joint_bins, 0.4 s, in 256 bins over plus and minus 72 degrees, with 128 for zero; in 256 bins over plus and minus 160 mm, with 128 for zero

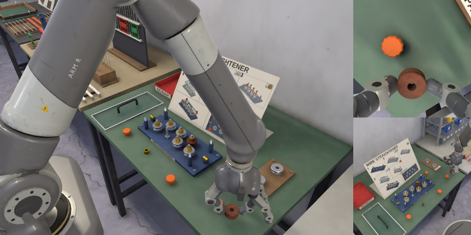R joints -12 33 -25 122 18 35 -12, 498 -76 59, -1 1 -100, 86 -51 -1, 34, tips 0 -30 176, 30 95 176, 0 27 178, -30 94 176. Torso joints 767. Base. Camera 161 -420 725, 37 71 -60, 88 -48 -4

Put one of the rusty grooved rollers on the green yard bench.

134 135 131 127 136 121 128 33 128 128 128 128 128 128 128 128 128 128 128 128 128 128 128 128
